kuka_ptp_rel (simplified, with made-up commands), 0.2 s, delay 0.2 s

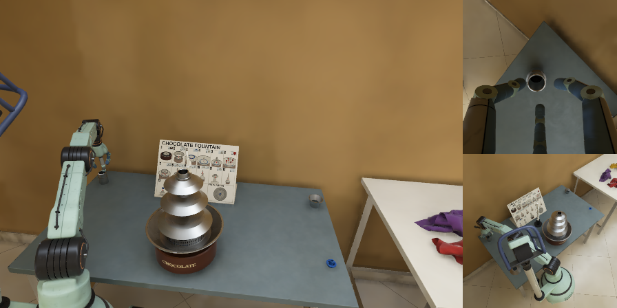R joints -22 46 38 -5 73 101, 664 247 107, 16 5 -99, 19 -98 -2, 54, tips 0 -35 147, 30 18 146, -30 18 147. Torso joints 58. Base. Camera -596 -556 913, 88 7 -47, 10 -99 4

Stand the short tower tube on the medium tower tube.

PTP_REL {A1 -0.05, A2 0.35, A3 -0.17, A4 -0.03, A5 -0.17, A6 0.07}
